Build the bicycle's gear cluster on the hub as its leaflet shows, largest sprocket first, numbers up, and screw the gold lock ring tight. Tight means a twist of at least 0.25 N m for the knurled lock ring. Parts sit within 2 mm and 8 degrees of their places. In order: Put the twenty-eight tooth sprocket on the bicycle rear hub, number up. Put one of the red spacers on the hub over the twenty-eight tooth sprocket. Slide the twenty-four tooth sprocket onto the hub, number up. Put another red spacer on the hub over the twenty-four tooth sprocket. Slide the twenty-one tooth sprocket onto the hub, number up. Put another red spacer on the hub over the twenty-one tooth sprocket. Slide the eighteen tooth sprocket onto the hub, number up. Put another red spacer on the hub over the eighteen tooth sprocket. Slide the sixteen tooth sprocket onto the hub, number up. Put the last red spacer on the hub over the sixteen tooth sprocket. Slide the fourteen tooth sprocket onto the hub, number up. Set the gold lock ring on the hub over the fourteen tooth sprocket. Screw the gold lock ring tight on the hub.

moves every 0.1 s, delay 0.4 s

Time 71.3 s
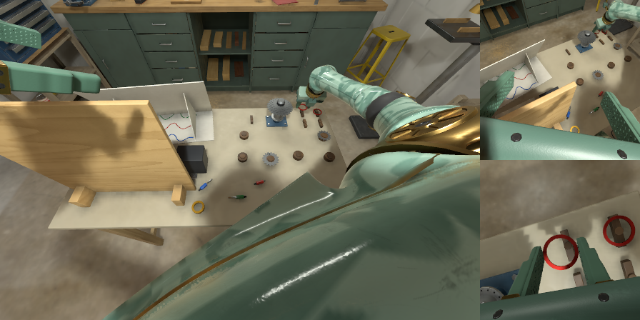C558 R574643413502592538600500495043e586572325 L444531305539560570580515442110e375531224

R460474484499498500500
R459487485
R465500487
R475505491
R487504495
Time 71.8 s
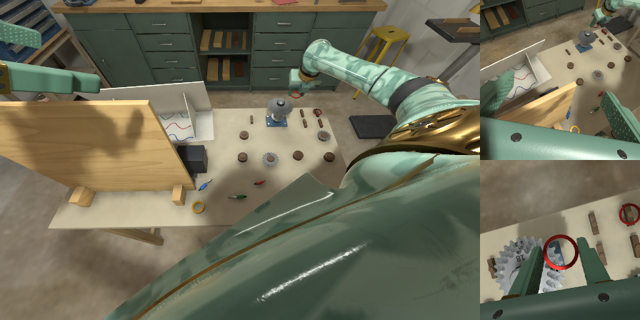C558 R557621407501592538600500498042e594562324 L444531305539560570580516442110e375531224

hold
hold
R500500499
R500502499
R500504498
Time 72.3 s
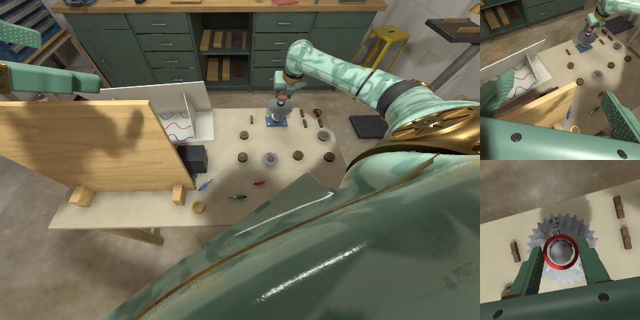C558 R544621402500593537600500499042e590565326 L444531305538560570580516442110e375531224

R500505498
R500505498
R500505499
R500505500
R500505500
R500505499
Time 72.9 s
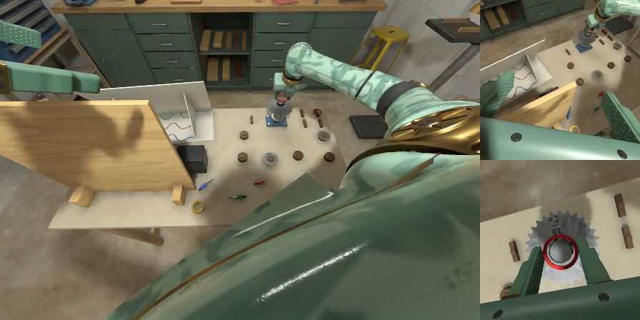C558 R544623401500593537600500499042e590566326 L444531305539560570580516442110e375531224

R500504499
R500504500
R500504500
R500506499
R500505500
